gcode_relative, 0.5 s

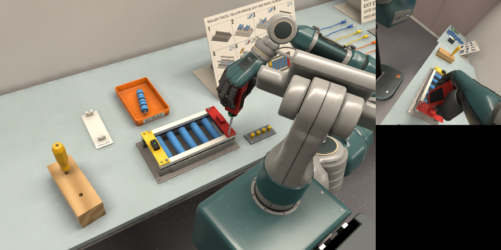R 353 -249 220, -3 -2 -100, 18 98 -2, 36, tips 1 23 122, 22 70 125, 7 78 125, -13 76 121, -27 74 110. Base. Camera -61 294 865, 50 -43 -75, -61 -79 6

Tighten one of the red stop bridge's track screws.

G91 G1 X1.6 Y-2.1 Z3.5 A0.1 B0.2 C11.3 S21.9
M100 (thumb) 4.4 1.2 -1.3
M100 (middle) -0.9 -1.1 -0.9
M100 (ring) -0.3 1.0 0.6
